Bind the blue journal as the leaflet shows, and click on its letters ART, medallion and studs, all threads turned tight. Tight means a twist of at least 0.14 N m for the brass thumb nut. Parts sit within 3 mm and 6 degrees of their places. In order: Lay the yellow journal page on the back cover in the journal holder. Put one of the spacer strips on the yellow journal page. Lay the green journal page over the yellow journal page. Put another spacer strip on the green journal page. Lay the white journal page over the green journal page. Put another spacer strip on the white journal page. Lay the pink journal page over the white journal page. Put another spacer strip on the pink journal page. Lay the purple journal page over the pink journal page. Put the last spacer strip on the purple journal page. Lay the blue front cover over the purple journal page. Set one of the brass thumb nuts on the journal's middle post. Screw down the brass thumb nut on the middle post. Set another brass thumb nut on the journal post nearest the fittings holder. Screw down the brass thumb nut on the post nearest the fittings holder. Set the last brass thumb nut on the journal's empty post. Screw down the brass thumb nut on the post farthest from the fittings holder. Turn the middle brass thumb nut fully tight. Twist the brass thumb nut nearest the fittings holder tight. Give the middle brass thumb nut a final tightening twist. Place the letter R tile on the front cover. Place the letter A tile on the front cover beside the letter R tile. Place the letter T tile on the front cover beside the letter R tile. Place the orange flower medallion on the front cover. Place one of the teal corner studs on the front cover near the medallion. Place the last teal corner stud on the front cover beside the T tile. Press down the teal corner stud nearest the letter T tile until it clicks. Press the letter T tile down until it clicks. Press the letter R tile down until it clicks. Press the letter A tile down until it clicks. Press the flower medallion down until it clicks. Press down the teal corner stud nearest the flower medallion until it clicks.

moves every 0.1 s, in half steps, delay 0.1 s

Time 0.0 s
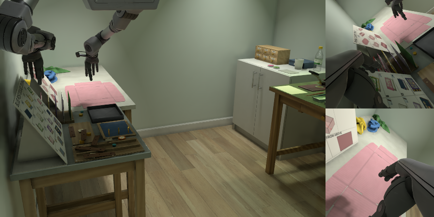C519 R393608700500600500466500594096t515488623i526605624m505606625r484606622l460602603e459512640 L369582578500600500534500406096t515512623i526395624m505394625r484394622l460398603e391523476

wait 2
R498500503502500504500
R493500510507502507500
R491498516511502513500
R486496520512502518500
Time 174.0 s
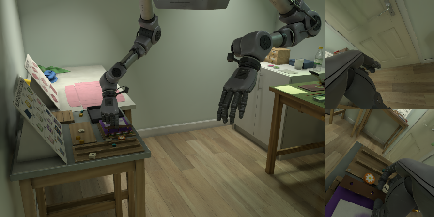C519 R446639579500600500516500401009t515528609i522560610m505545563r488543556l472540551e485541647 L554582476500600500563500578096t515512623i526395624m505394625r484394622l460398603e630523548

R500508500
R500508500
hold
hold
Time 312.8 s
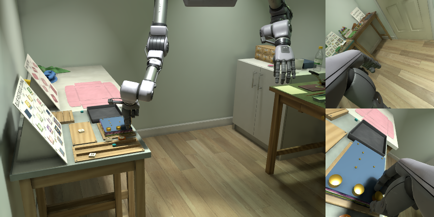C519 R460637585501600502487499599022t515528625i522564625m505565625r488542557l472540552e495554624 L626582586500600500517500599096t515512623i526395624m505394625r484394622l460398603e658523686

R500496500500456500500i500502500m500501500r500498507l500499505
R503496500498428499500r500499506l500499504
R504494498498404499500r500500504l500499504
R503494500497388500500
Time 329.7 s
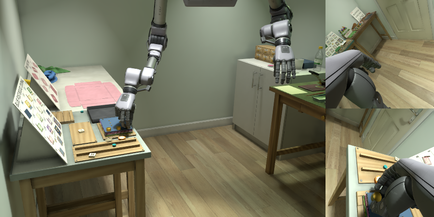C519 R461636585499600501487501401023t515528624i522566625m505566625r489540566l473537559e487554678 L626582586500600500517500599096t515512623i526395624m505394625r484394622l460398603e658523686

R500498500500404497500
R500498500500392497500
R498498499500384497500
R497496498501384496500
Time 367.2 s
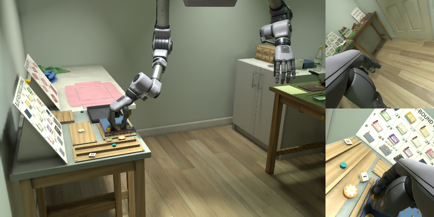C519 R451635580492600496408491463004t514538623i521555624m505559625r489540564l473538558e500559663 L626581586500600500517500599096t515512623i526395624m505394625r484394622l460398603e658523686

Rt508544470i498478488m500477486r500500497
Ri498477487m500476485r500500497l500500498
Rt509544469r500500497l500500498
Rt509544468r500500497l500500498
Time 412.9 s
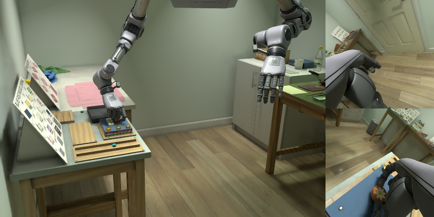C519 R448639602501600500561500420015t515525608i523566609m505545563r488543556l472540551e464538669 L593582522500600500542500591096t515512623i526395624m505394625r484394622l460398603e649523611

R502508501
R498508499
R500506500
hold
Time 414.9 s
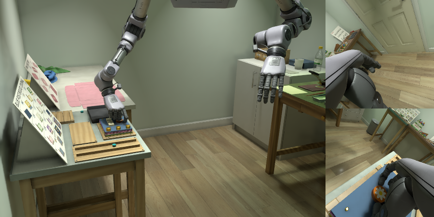C519 R448641603502600501560500420024t514520608i523572610m505545563r488543556l472540551e464539669 L593582522500600500542500591096t515512623i526395624m505394625r484394622l460398603e649523611

R500496500t501501500m500500506r500497507l500499504
R500490500m500500506r500499506l500499505
R499486502m500500506r500500504l500499504
R499480502r500500503l500499504
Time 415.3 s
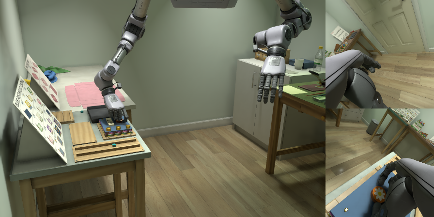C519 R448640603502600501560500420022t515521608i523572610m505544570r489540564l473539556e464538670 L593582522500600500542500591096t515512623i526395624m505394625r484394622l460398603e649523611

R502474477502488501500t500504500i499496500m500500503
R504472436504464501500t500505500i499495500r500500501
R503474402506448499500i499495500
R500482392508442499500
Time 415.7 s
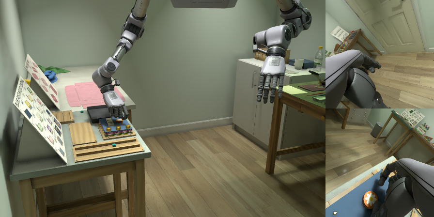C519 R449635594501600503573501432017t515524608i523568610m505544574r489540566l473538559e464544661 L593582523500600500542500591096t515512623i526395624m505394625r484394622l460398603e649523611

R504494395508440499500t500501500
R505502396508442499500t500501500
R504510395508442499500t500499500i500499500
R504518395508442499500t500500499i500497499m500500499r500500499l500500499
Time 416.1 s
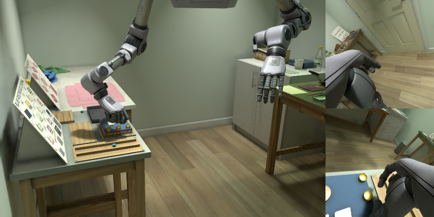C519 R449634572499600508595503469014t515526608i523566610m505544574r489540566l473538559e469556627 L593581522500600500542500591096t515512623i526395624m505394625r484394622l460398603e649523611

R505524403508446499500t500501500i500500499m500500499r500501500l500499500
R506528416507452500500i500501500m500499500r500500501
R504532429504460501500m500500501r500500501
R505528452503472500500
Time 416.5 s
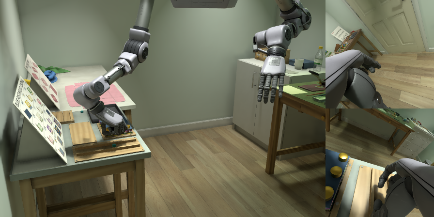C519 R450639553496599513600503506013t515526608i523566609m505543574r489540566l473537559e470553592 L593581522500600500542500591096t515512623i526395624m505394625r484394622l460398603e649523611

R503518478
R503510500502498501500
R500504503
hold
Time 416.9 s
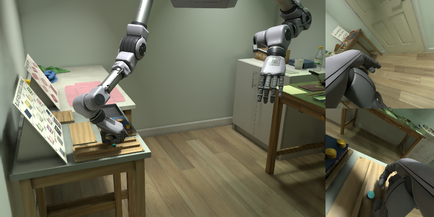C519 R450643548495599514599502515013t515527608i523566609m505544575r489540567l473537559e469550584 L593582522500600500542500591096t515512623i526395624m505394625r484394622l460398603e649523611

hold
R500506507
R500510510
R499514512500498500500
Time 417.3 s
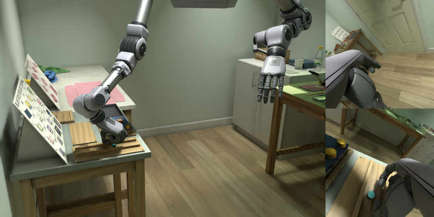C519 R450644549495599514599503515013t515527608i523566609m505544575r489540567l473537559e469550585 L593582522500600500542500591096t515512623i526395624m505394625r484394622l460398603e649523611

R499516512
R499516509
R499514504
R498510499
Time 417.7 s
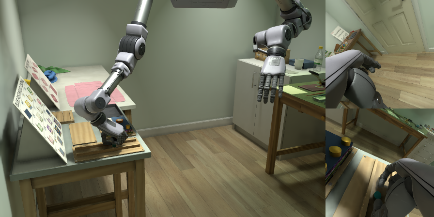C519 R450647551495599514599503516013t515527608i523566609m505544575r489540567l473537559e468548583 L593582522500600500542500591096t515512623i526395624m505394625r484394622l460398603e649523611

R499510502
hold
hold
Rt500502500i500499500
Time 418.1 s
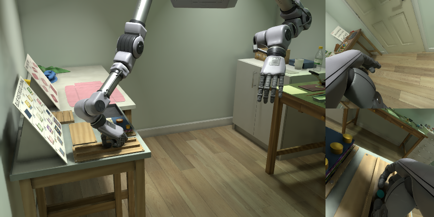C519 R450649551495599513599503516013t515527608i523566609m505544575r489540567l473537559e467547581 L593582522500600500542500591096t515512623i526395624m505394625r484394622l460398603e649523611

Rt500505500i500495500
hold
Ri500495500
Rt500502500i500495500
Ri500495500
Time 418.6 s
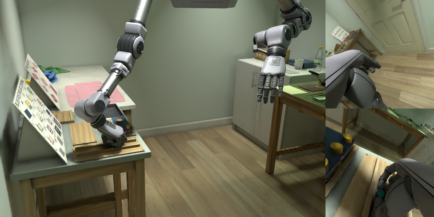C519 R450649551495599513599503516005t516532609i522560610m505544575r489540567l473537559e467547581 L593582522500600500542500591096t515512623i526395624m505394625r484394622l460398603e649523611

Rt500498500i500499500
Rt500501498i500498498m500500498r500500498l500501499
Rt501504497i500497497m500500497r500500497l500500498
Rt501505498i500496498m500500497r500500497l500500497
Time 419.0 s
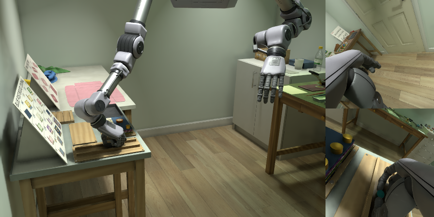C519 R450649551495599514599503516005t515531608i522558609m505544574r489540565l473538559e467547581 L593582522500600500542500591096t515512623i526395624m505394625r484394622l460398603e649523611

Rt501506499i500495499m500500497r500500497
Rm500500497r500500497l500500498
Ri500494498m500500497r500500497l500500498
Rm500500497r500500497l500500498
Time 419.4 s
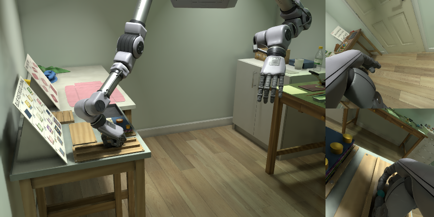C519 R450649551495599513599503516003t516533608i522558610m505544570r489540561l473537556e467547581 L593582522500600500542500591096t515512623i526395624m505394625r484394622l460398603e649523611

Rm500500497r500501497l500500498
R500500500
R501496498i500494497m500500497r500501498l500501498
R501492498
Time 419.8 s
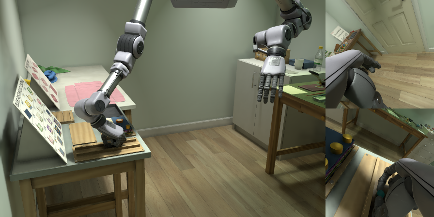C519 R450648551495599514599503516003t516532608i522558610m505544566r488541558l473537554e467548582 L593582522500600500542500591096t515512623i526395624m505394625r484394622l460398603e649523611

R501490498m500501497r500501498
R500486497
R501484498r500501499l500501499
R501482506
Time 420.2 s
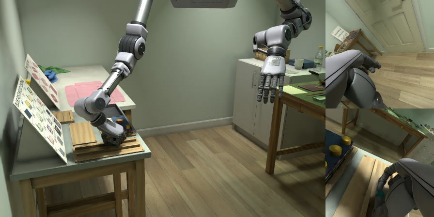C519 R450646551495599513599503516004t516532608i522558610m505545563r488542556l473538552e469550585 L593582522500600500542500591096t515512623i526395624m505394625r484394622l460398603e649523611

R501472530
R500458559
R500452579l500501499
R499452598
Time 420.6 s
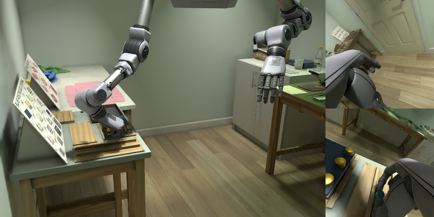C519 R450638559495599513599503516004t516532608i522558610m505545563r488543556l472539551e473556604 L593582522500600500542500591096t515512623i526395624m505394625r484394622l460398603e650523611

R499460612
R500472620501502498500
R502484622
R501496626
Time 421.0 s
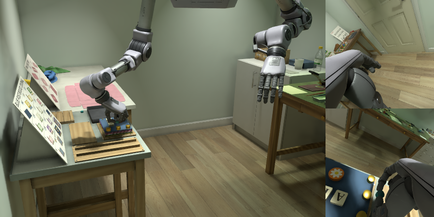C519 R450630583495599513599503515004t516532608i522558610m505545563r488543556l472540551e473556634 L593581522500600500542500591096t515512623i526395624m505394625r484394622l460398603e650523610

R500512620
R500528618
R500538600
R500532562
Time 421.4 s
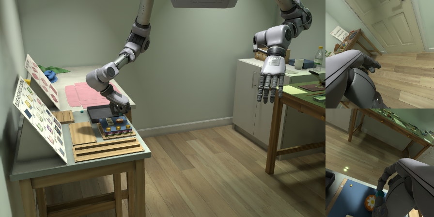C519 R450634609495599514599503515004t516532608i522558610m505545563r488543556l472540551e470549654 L593582522500600500542500591096t515512623i526395624m505394625r484394622l460398603e650523610

R500520524
hold
hold
R500500500
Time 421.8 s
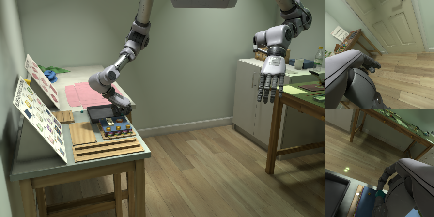C519 R450638615496599514599502515004t516532608i522558610m505545563r488543556l472540551e470549655 L593582522500600500542500591096t515512623i526395624m505394625r484394622l460398603e649523611

hold
R500500503
R499502509497500500500
R497506515
R496508519496500499500
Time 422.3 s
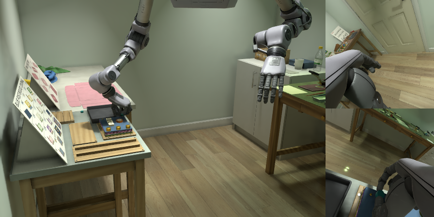C519 R450639617495599512599503515004t516532608i522558610m505545563r488543556l472540551e469548656 L593582522500600500542500591096t515512623i526395624m505394625r484394622l460398603e649523611

R496510517
R496510512
R499510504
R502508501t500505499i499493496
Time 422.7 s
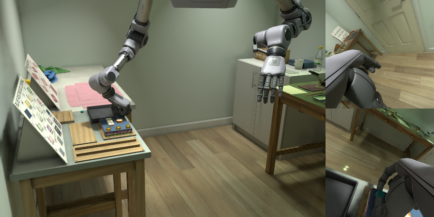C519 R449641619496599511599503515004t516532608i522558610m505545563r488543556l472540551e469547657 L593582522500600500542500591096t515512623i526395624m505394625r484394622l460398603e649523611

R500506500
hold
hold
Rt501505498i499495496
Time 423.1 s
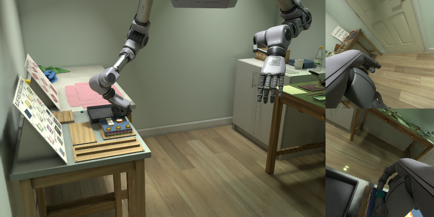C519 R450641619496599511599503515004t515532608i522557610m505545563r488543556l472540551e469548657 L593582522500600500542500591096t515512623i526395624m505394625r484394622l460398603e649523611

Rt501502499i500497498
Rt500499500i500500501
Ri500500501
Rt500499500i500501500
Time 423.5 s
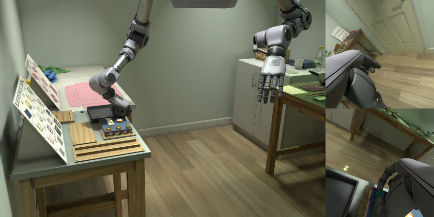C519 R449641619496599511599503515006t515531608i522558610m505545563r488543556l472540551e469548657 L593582522500600500542500591096t515512623i526395624m505394625r484394622l460398603e649523611

Rt500499500i500501499
Rt500498500i500502499
Rt500495500i500505500
Rt500496500
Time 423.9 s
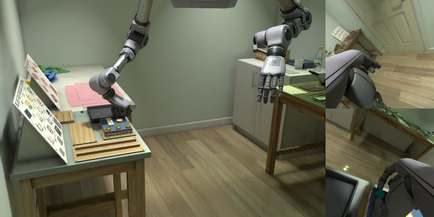C519 R449642619496599511599503515009t515529608i522561609m505545563r488543556l472540551e469548657 L593582522500600500542500591096t515512623i526395624m505394625r484394622l460398603e649523611

Rt500499500i500504500m500499505r500498504l500498504
Rt501501500m500498507r500497506l500499504
R500496500t501502500i500501500m500498507r500498507l500499505
R500490500m500500506r500500506l500499505
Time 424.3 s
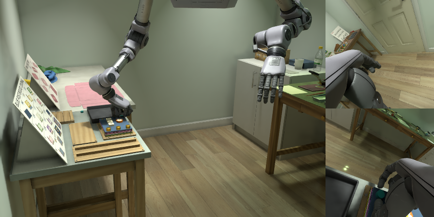C519 R449641619496599511599503515011t515528608i522565609m505543569r489540562l473539555e469548657 L593582522500600500542500591096t515512623i526395624m505394625r484394622l460398603e649523611

R500482500m500501504r500500504
R500476500m500501503l500499503
R480468498499516502500
R453460491498538503500l500500501
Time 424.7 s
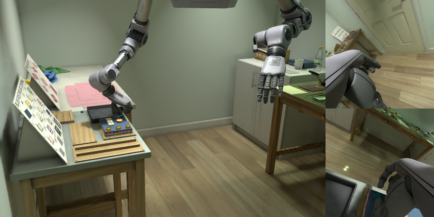C519 R448636618496599511599503511011t515528608i522565609m505543574r489540566l473537559e466544661 L593581522500600500542500591096t515512623i526395624m505394625r484394622l460398603e649523611

R434462490498550503500
R433476487498552503500
R448492490499542502500
R464502492499528502500
